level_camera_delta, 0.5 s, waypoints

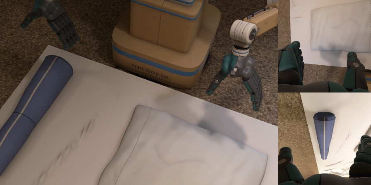R -352 1272 1175, -11 95 -30, 92 -1 -38, 156, tips 0 -123 161, 43 121 166, 14 121 166, -14 121 166, -43 121 166. L 428 1213 839, 5 92 -39, -91 21 36, 156, tips 0 97 180, 43 -93 183, 14 -93 183, -14 -93 183, -43 -93 183. Camera 1673, 4 82 57, 100 -5 0

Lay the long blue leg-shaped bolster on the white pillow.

R501584502501500500500t500500500i500501500m500501500r500501500l500501500 L501584501500500500500
